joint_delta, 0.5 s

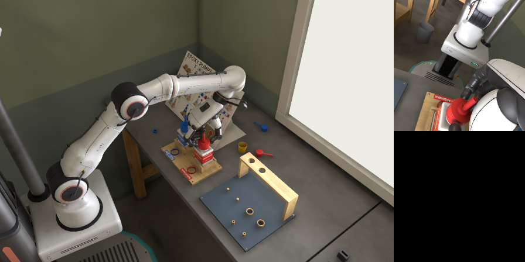R joints -3 41 62 -65 154 127, 587 3 952, -4 -12 -99, -99 11 2, 30, tips 23 31 156, 23 102 158, 9 62 105, -14 57 92, -31 57 83. Torso joints 434. Base. Camera 125 -864 1942, 33 66 -68, 89 -45 -1

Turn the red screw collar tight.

R391359724467157332499t500500500i500500500m500500500r500500500l500499501 B500500500
